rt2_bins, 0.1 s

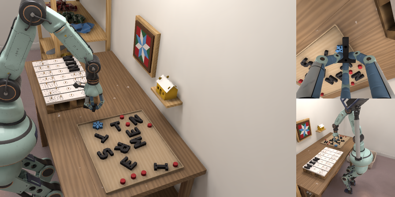R 345 -74 123, 0 -1 -100, 91 42 0, 16, tips 0 -14 147, 13 8 146, -16 9 147. Base. Camera -41 -1250 1077, 42 70 -58, 88 -46 9

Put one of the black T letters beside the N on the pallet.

0 130 150 130 128 128 138 253 128 128 128 128 128 128 128 128 128 128 128 128
